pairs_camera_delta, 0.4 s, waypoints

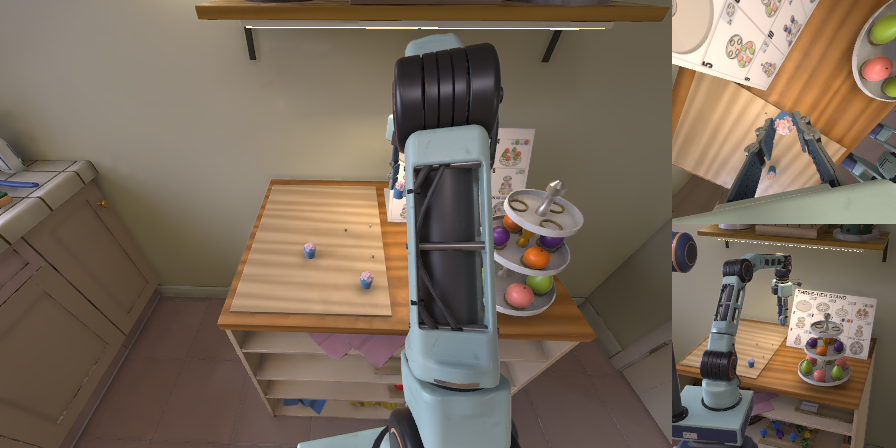R 173 -105 753, 0 74 67, 71 48 -52, 32. Base. Camera 620, 0 -74 -67

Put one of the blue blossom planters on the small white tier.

position x=+113 y=-28 z=-102 rotation rx=-0.4 ry=+12.5 rz=+10.9 grip=-6
